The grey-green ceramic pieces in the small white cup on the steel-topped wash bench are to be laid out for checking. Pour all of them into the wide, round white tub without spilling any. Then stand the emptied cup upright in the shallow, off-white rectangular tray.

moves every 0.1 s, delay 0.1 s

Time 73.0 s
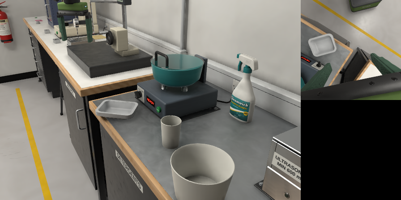C526 R424570531500600500404500528110e407503513

hold
R505500497499499499500
R512500492498497497500
R527499482496493492500
R544497470493488487500
R559494459489483483500
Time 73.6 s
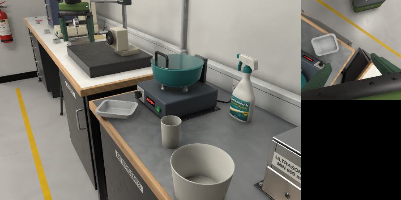C526 R427570530502600499403502526110e408503512

R568490451486480481500
R571485446483479481500
R572481443481478481500
R570476442478478482500
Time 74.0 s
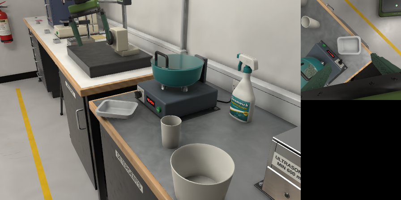C526 R449568514524596488403525502110e414503505

R568471441476477483500
R565467441473478484500
R562463441471478485500
R559459442469479486500
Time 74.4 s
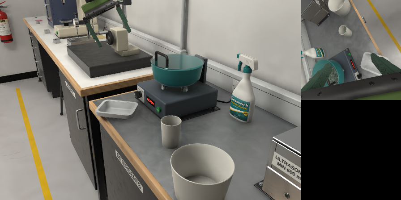C526 R469561497544586475411538474110e421503497

R556456442467480488500
R553452444464481489500
R549450445462481491500
R543451451464483492500
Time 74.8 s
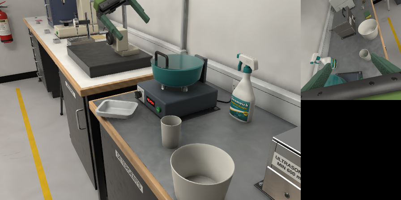C526 R491546475565564460430532437110e427503488

R535454458467486494500
R526462468473490495500
R518472478480493497500
R510483488487496498500
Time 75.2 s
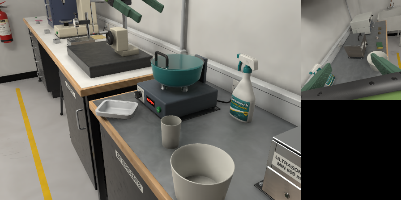C526 R503533461576545453443511419110e432503479

R505491494
hold
hold
hold
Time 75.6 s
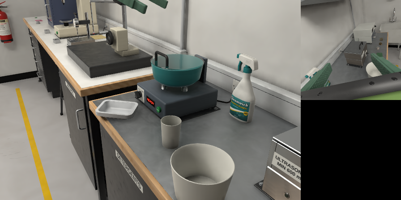C526 R507527457579537451447500415110e433503477

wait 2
R500503500e499505500
R500508500e499509500
R500513500e499514500
R500517500e499518500
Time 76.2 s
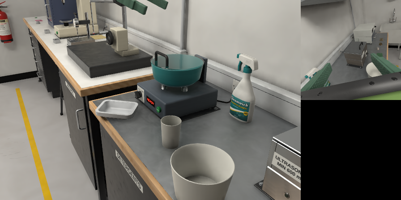C526 R507529457579536450447500415110e432504477

R500521500e500522500
R500526500e500525500
R500530500e500527500
R500534500e501529499
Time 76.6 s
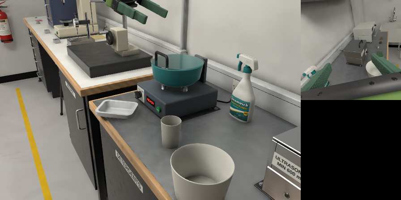C526 R507536457579536450447500415110e432511477

R500536500e501529499
R500535501e501529499
R500532501e500529500
R500531501e500529500
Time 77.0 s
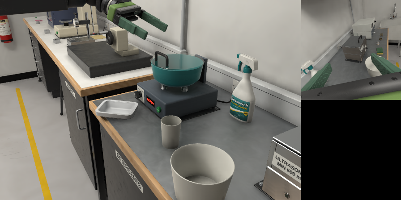C526 R507547457579538451447500415110e433521477

R500530500e500529500
R500530500e500529499
R500530500e500529499
R500531500e500529500
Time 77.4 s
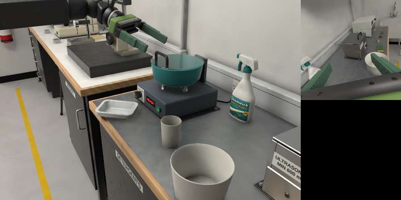C526 R507556457579537451447500415110e433531477

R500531500e500529500
R500532500e500529500
R500532500e500529500
R500532500e500529500
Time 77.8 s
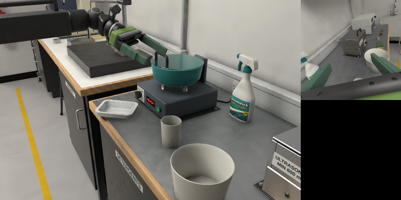C526 R507567457579537451447500415110e433541477

R500532500e500529500
R500532500e500529500
R500532500e500529500
R500531500e500529500
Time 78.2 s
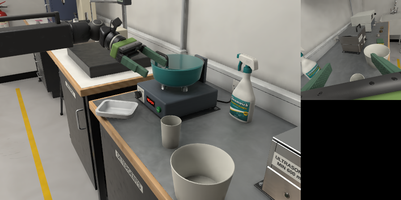C526 R507577457579538451447500415110e433551477

R500531500e500529500
R500531500e500529500
R500530501e500529500
R500531501e500529500
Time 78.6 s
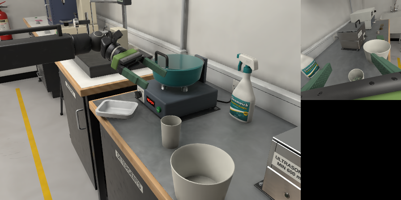C526 R507587457579538451447500415110e433561477

R500532501e500529500
R500532500e500529499
R500531500e500529499
R500530500e500529499
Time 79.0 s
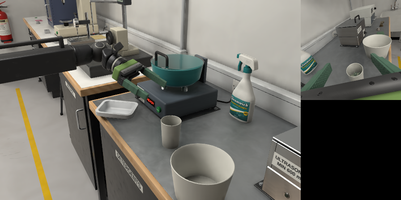C526 R507597457579538451447500415110e433571477

R500531500e500529500
R500531500e500529500
R500530500e500529500
R500528500e499529500
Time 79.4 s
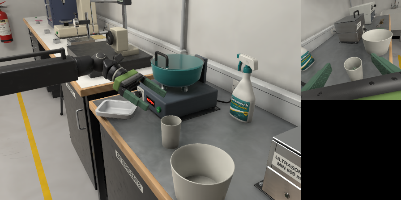C526 R507607457579537451447500415110e433581477

R500524500e499528500
R500520500e499523500
R500514500e499516500
R500509500e500510500
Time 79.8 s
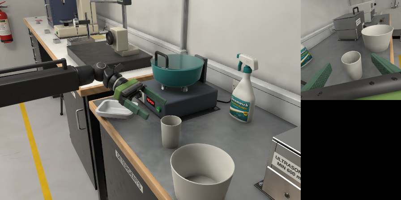C526 R507614457579536450447500415110e432590477

hold
hold
hold
R500501500
R503505499502500502500
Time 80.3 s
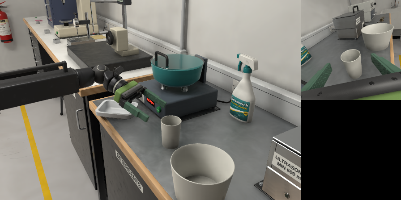C526 R507617457579536450447500415110e432593477

R507512496503500504500
R514521492505500508500
R521529488507500512500
R526533485509500514500
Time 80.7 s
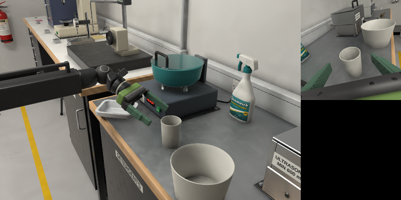C526 R510621455577542452447500415110e435593476

R529533482509500514500
R527528483508500512500
R525522484506500510489
R519515488505500507500
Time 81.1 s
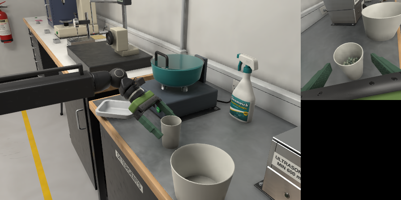C526 R519631450569557456447500415110e449593469

R513509492
R507505495
R503502498
hold
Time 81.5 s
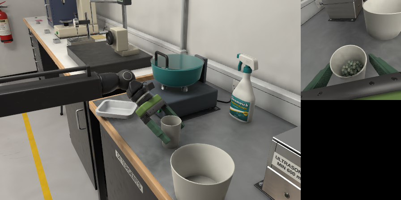C526 R523634447566562458447500415099e456593465

R500500500500500500460
R500500500500500500460
R500500500500500500460
R500500500500500500460
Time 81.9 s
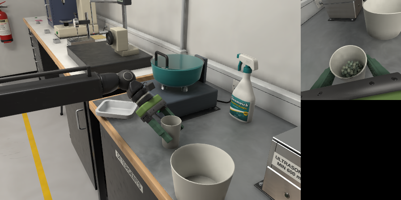C526 R524634447566562459447500415071e456593465

R500500500500500500490
R500500500500500500490
R500499500500500500490
R500495500498500498500
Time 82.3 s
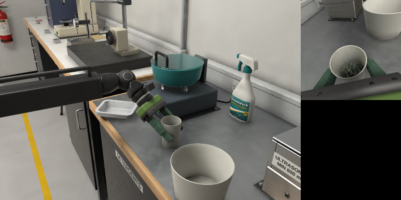C526 R524634447566562458447500415069e456593465

R501489499497499495500
R505478495494499490500
R509468489492498486500
R514461481493498482500
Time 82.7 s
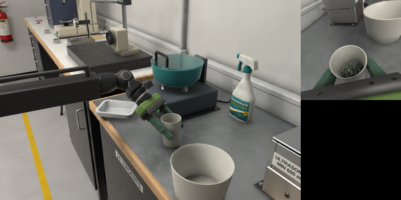C526 R525630446571556457447500415069e455593465

R519458474495498480500
R522460469500498479500
R524463467504499479500
R524467466508499479500
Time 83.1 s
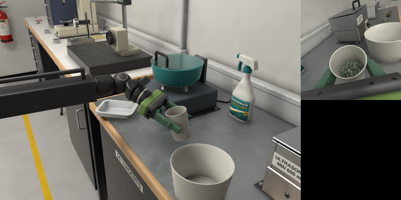C526 R531618437582537456450508414069e453593459

R524470466510499480500
R524473466512498481500
R523476466514497482500
R523479466516497484500
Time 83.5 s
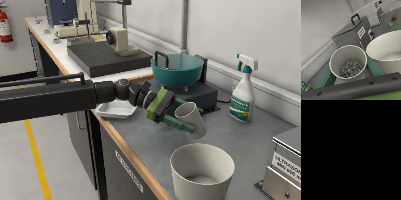C526 R539608426589523461455530416069e455593446

R522481467517497485500
R522482468517497486500
R522483468518497486500
R522485469519496487500
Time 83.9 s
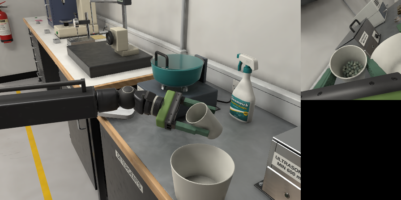C526 R546603416593515467464550421069e459593432

R521487469519496488500
R520489471518496490500
R518491474517496491500
R514493480514497494500
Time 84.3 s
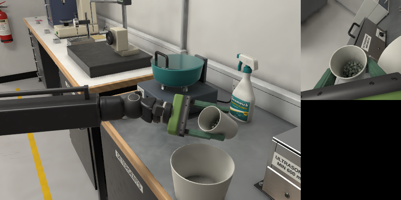C526 R554598404596508475477573435069e464593419

R509496485510498496500
hold
hold
R500499499
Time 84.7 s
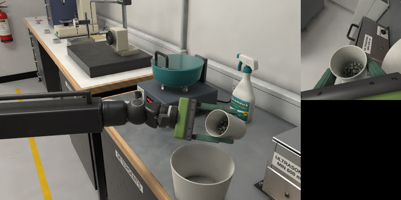C526 R558597400597507478482580443069e467593412

hold
hold
hold
hold
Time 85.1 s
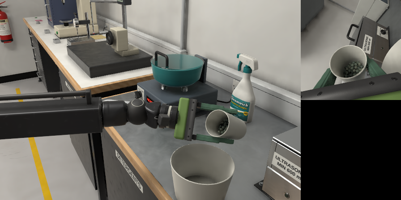C526 R558597400597507478482580443069e467593412

hold
hold
hold
hold
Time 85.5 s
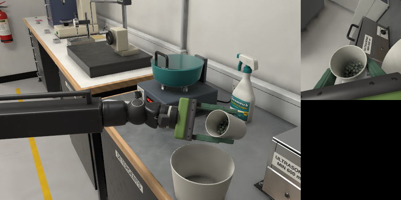C526 R558597400597507478482580443069e467593412

hold
hold
R499499501505500498500
R498499501511500497500
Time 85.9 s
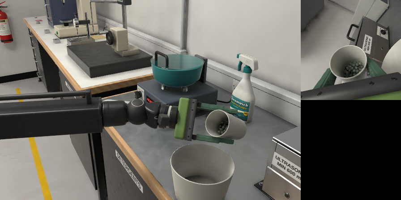C526 R558597400597507478482580443069e467593412

R496499502521501495500
R494500501528502494500
R493500500533502492500
R493500499534502492500
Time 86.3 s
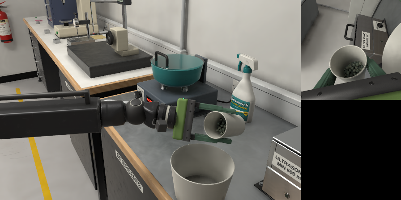C526 R556597400597506478486593465069e466593412

R494499497531502493500
R495500497527502494500
R496500496524502494500
R496500496522502495500
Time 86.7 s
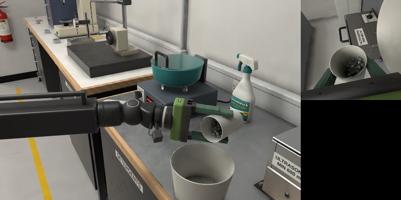C526 R554597399597506479493600500069e464593411

R496499496521501495500
R496499496521501495500
R496499495521501495500
R496500495521501495500
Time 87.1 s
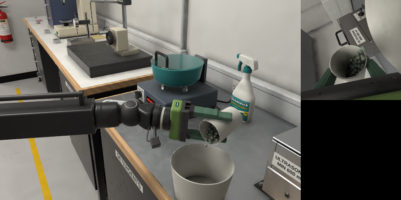C526 R553597398597506479499597525069e463593410

R496500495521501495500
R496500495521502495500
R497499495521502495500
R497499494520502495500
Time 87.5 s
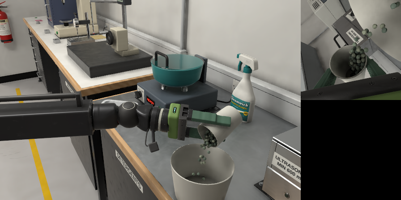C526 R552597396597506478505587548069e462593408

R497499494520501495500
R496500495519501496500
R497500496515501497500
R498500497511501498500
